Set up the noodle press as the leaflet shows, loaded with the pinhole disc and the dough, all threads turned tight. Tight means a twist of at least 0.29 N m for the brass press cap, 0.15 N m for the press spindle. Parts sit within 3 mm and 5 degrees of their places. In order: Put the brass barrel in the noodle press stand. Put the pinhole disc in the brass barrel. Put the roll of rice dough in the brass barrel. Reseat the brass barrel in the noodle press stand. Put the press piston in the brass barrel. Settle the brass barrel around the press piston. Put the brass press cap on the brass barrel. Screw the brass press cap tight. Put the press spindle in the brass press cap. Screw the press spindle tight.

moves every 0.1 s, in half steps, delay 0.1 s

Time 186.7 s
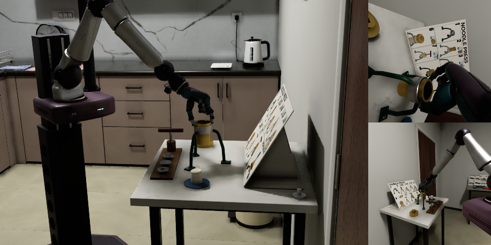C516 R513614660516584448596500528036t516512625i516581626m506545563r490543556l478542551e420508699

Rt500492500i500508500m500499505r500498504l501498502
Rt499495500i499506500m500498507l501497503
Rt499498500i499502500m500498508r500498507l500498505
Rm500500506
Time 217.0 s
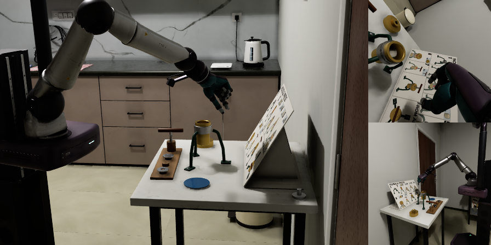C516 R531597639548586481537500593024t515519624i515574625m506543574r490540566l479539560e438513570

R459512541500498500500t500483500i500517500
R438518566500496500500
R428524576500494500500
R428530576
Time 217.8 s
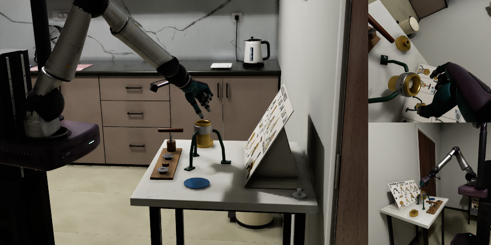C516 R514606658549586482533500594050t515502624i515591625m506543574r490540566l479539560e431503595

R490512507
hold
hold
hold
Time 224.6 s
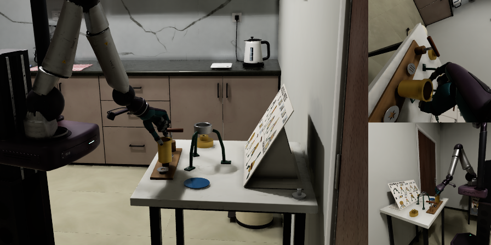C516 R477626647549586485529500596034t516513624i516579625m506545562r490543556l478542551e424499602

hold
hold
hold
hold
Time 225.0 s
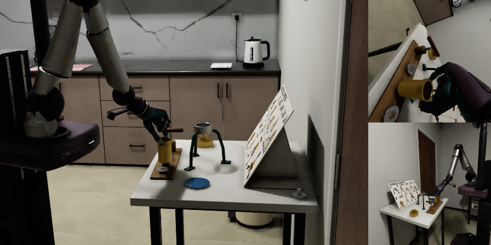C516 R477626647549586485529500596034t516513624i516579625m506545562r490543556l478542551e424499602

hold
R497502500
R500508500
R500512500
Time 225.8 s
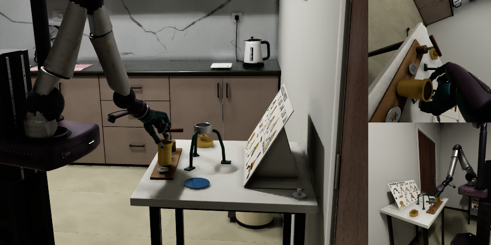C516 R478629647549586485529500596034t516513624i516579625m506545562r490543556l478542551e428501603

hold
R498496499
R497492498
R497488498
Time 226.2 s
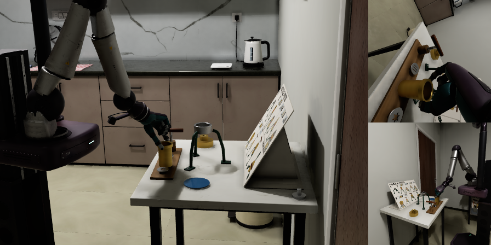C516 R478630647549586485529500596034t516513624i516579625m506545562r490543556l478542551e429501603

R496488499
R497488500
R497488500
R498488499
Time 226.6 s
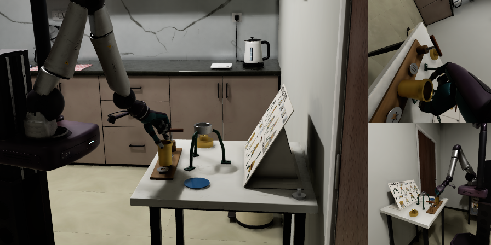C516 R478629647549586485529500596034t516513624i516579625m506545562r490543556l478542551e427500603

R497488498
R497488498
R496488499
hold
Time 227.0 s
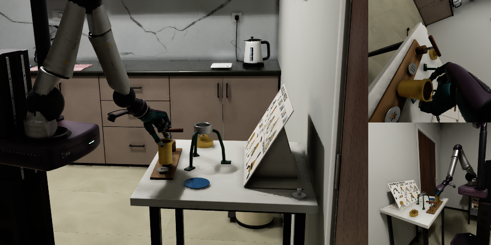C516 R478627647549586485529500596034t516513624i516579625m506545562r490543556l478542551e426500602

hold
hold
R498470499
R500440500500502500500
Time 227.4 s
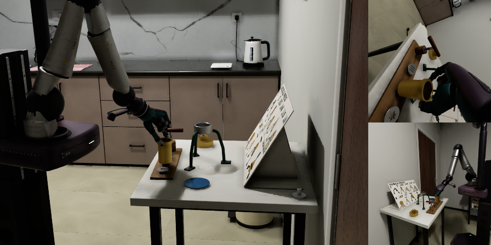C516 R477627647549586485529500596034t516513624i516579625m506545562r490543556l478542551e425499602

R503402502
R506386505500504500500
R512394504
R515416504498504499500
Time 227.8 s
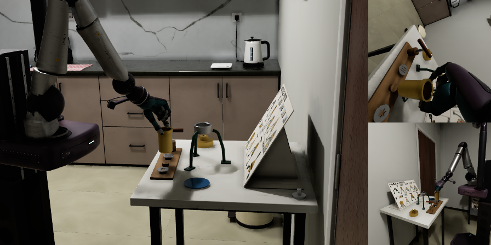C516 R478614648549586485530500595034t516513624i516579625m506545562r490543556l478542551e410494598

R518436503500504500500
R518444506500504500500
R528440509500504500500
R550430517500504500500
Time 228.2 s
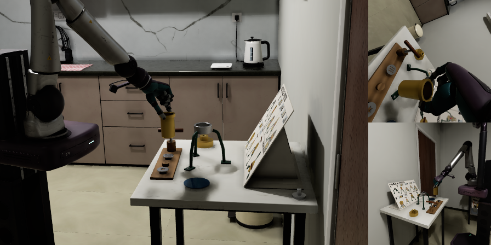C516 R481601648549586483532500595034t516513624i516579625m506545562r490543556l478542551e400492593

R574426528501506498500
R595442537501506498500e570514488
R605464540e589520505
R607488538500504500500e601526516
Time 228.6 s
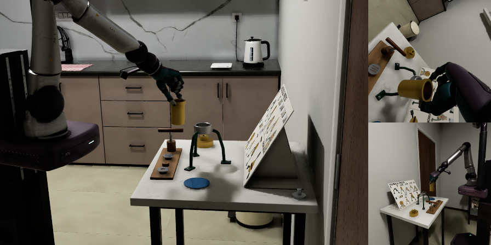C516 R492590652548586482535500594034t516513624i516579625m506545562r490543556l478542551e405493589

R597502534500504500500e593528526
R572518527e575526530
R547526518500502497500e553520530
R521520509
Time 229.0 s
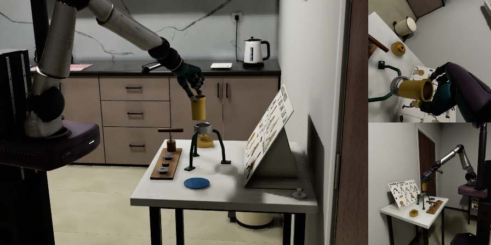C516 R510591658547586481537500593034t516513624i516579625m506545562r490543556l478542551e421498591

hold
hold
hold
R496502499
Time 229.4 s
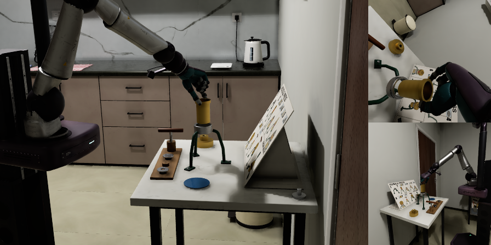C516 R513594660548586480538500593034t516513624i516579625m506545562r490543556l478542551e425499594

R493510500
R493514500
R493518500
R496530499
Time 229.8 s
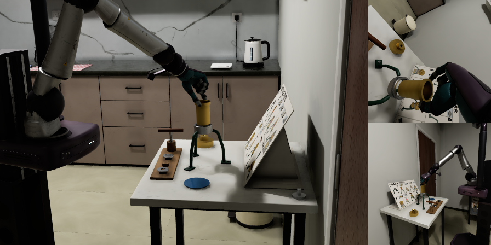C516 R513595660548585480538500593034t516513624i516579625m506545562r490543556l478542551e425499595

R496548499
R496562499
R496566499
R496560499
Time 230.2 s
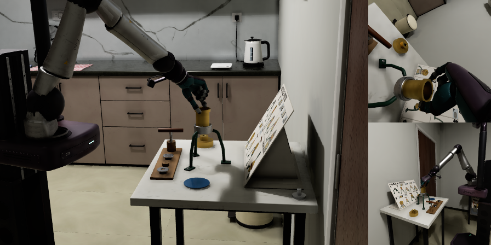C516 R513603660548586480538500593034t516513624i516579625m506545562r490543556l478542551e426500602

R496550499
R497530498
hold
hold
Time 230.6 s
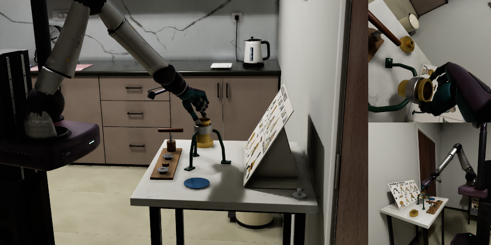C516 R513613660548586480538500593034t516513624i516579625m506545562r490543556l478542551e427502615

hold
hold
R497498500
R497500500
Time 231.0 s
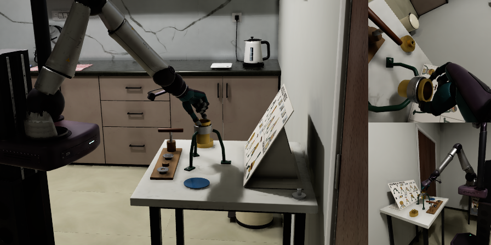C516 R513613659548585480538500593034t516513624i516579625m506545562r490543556l478542551e427502616

R497502500
R497502500
hold
hold
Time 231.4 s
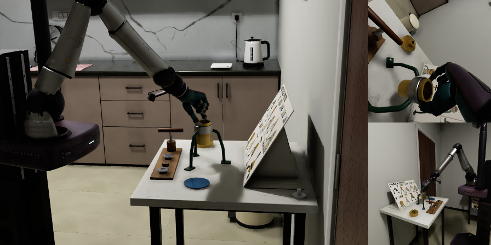C516 R513614660548586480538500593034t516513624i516579625m506545562r490543556l478542551e427502617

hold
R497498498t500511499i501489499
Rt499500500i500499500
Rt500498500i500502500
Rt500496500i500504500
Rt500492500i500508500m500499503r500499502l500499501
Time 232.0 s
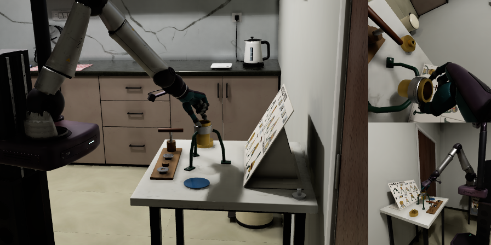C516 R513614660548585480538500593038t516511625i516581626m506545562r490543556l478542551e427502618

Rt500494500m500498507r500499504l501498505
R497500500t499497500m500498507l500499503
Rm500499507r500499506l501498503
Ri499500500m500500505l501498503
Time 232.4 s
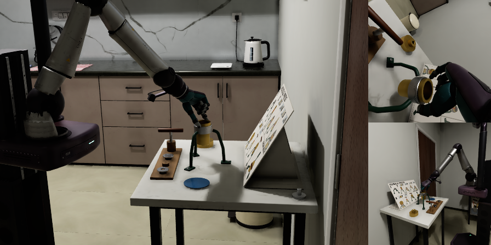C516 R513614660548585480538500593046t515505625i516589626m506543569r490541560l478540555e427502618

Rr500499505
Rr500500502l500500502
Rm500500501r500500502
Rl500500501
Rl500500502
R497494498
R497472498
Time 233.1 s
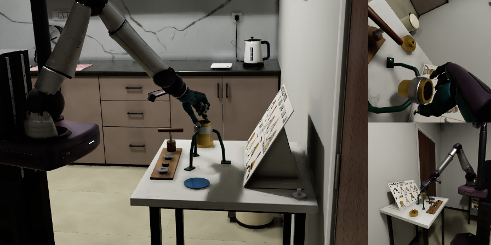C516 R513614660548585480538500593046t515505625i515589626m506543574r490540566l479539559e427503618

R500448497
R512438487
R528442476
R539448469e535512388
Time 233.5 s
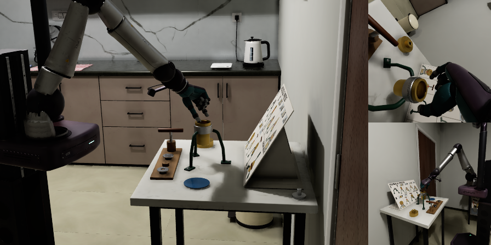C516 R513608659548585480538500593046t515505625i515589626m506543574r490540566l478539560e427501609

R550452460e537522395
R568458446e545536394
R586464432
R592472429
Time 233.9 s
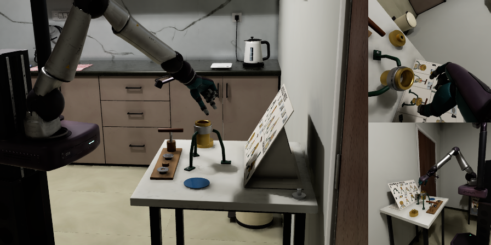C516 R522600653548585480538500593046t515505625i515589626m506543574r490540566l478539560e433504590

R577478438
R545488461
hold
hold
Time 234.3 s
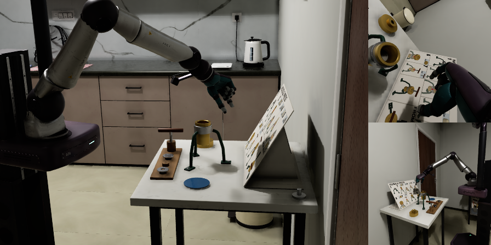C516 R535597642548586480538500593046t515505625i515589626m506543574r490540566l478539560e440512576

hold
R498498499
R498498496t500502500i500498500
R499508469500502500500t500511500i500489500
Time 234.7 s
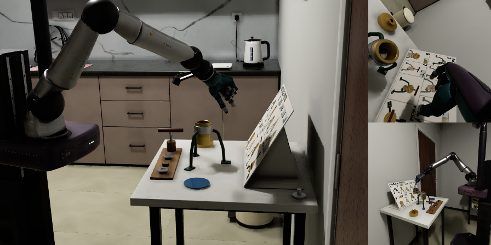C516 R536597642548585480538500593046t515505625i515589626m506543574r490540566l478539560e441513575

R498520433
R499534396500504500500t500510500i500490500
R499540376500504500500t500509500i500488500
R501542370501504498500t500509500i500494500
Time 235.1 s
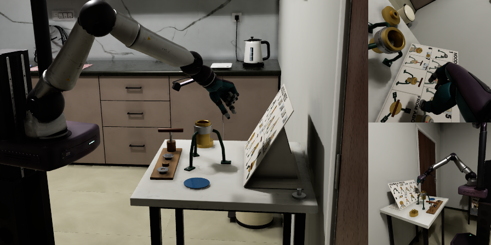C516 R536600630548585479539500592028t515516625i515576626m506543574r490540566l478539560e439514570

R499542369500506500500t500504500i500496500
R500544367498506499500t501505499i501491498m500500499r500500499l500500499
R502544368498506499500t500502500i500497500m500501500r499500500
R507546368500506497500t500505499i500494499r500500499
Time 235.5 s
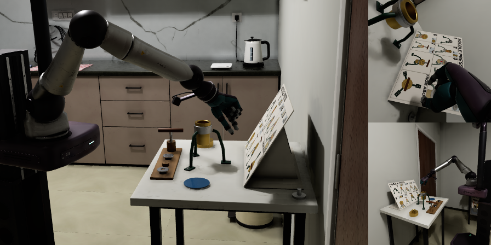C516 R536608608547585478542500591015t515524624i515567625m506543573r490540566l478539559e436520555

R515548371501506498500t500501500i500502500m500500501r500500501l501500500
R525552374500506500500i500502500r500500501
R536556379498506499500
R554560393498508499500
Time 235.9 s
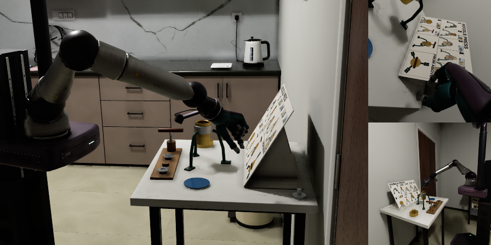C516 R540617586547585476545500589014t515526624i515568625m506543574r490540567l479539559e433532540

R571562406498508499500e533606463
R592562432498508499500e555608487
R608562457500506497500r500500499e573610510
R617560481500506497500e588602536
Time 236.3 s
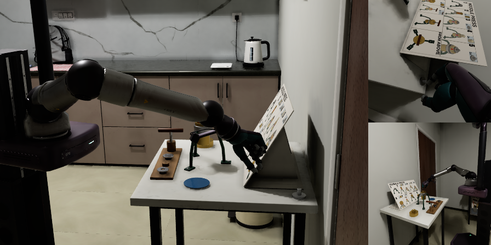C516 R552627570546585474549500587015t515526624i515568625m506543574r490540567l479539559e437549532

R623558500500506497500
R617552521
R607546544498504499500
R584534558498504499500
